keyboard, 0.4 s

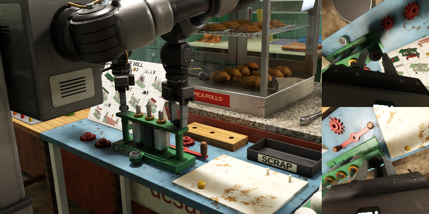R 36 398 1124, 0 100 0, 54 0 -84, 43. L -151 398 1306, 0 100 0, -10 0 100, 43. Base. Camera 557, -1 30 95, 100 5 0

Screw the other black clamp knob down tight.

R> x40 L> r1 x42
